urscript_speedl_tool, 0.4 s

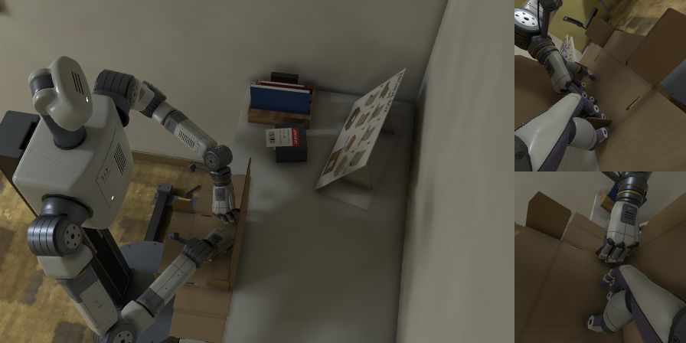R -177 1776 799, 0 100 0, 50 0 87, 40, tips 17 12 124, 15 91 125, 6 43 73, -10 40 65, -22 40 58. L -143 1773 918, 28 96 -5, 17 0 99, 0, tips 18 -40 123, 23 -52 125, 5 -51 126, -12 -51 121, -27 -50 109. Camera 1793, -2 85 52, 100 3 0

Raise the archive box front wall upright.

speedl(in_tool([0.063, -0.014, -0.080, -0.36, 0.07, -0.29]), a=5) # right
rq_move(175) # right
set_thumb([0.003, 0.033, -0.043]) # right
set_index([0.002, -0.036, -0.046]) # right
set_middle([0.000, 0.000, 0.003]) # right
set_ring([0.000, 0.000, 0.000]) # right
set_little([-0.001, 0.000, 0.002]) # right
speedl(in_tool([0.008, 0.001, 0.008, 0.00, -0.02, -0.02]), a=5) # left
rq_move(255) # left
set_thumb([0.000, 0.000, 0.000]) # left
set_index([0.000, 0.000, 0.000]) # left
set_middle([0.000, 0.000, 0.000]) # left
set_ring([0.000, 0.000, 0.000]) # left
set_little([0.000, 0.000, 0.000]) # left
